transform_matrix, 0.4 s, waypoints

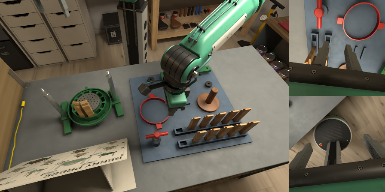R 402 -135 330, 0 0 -100, 0 -100 0, 110. L 624 414 193, 0 -1 -100, -91 -42 1, 34. Base. Camera 922 426 684, -53 -18 -83, -30 95 -2
right matrix: 1.000 -0.001 -0.002 0.402 -0.001 -1.000 -0.001 -0.135 -0.002 0.001 -1.000 0.330; gripper: 0.110
left matrix: 0.418 -0.909 -0.005 0.624 -0.909 -0.418 -0.008 0.414 0.005 0.008 -1.000 0.193; gripper: 0.034
base: 0.000 0.000 0.000

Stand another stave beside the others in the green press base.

right matrix: 1.000 0.000 -0.001 0.402 0.000 -1.000 -0.001 -0.135 -0.001 0.001 -1.000 0.330
left matrix: 0.472 -0.882 -0.006 0.604 -0.882 -0.472 -0.002 0.518 -0.001 0.006 -1.000 0.167
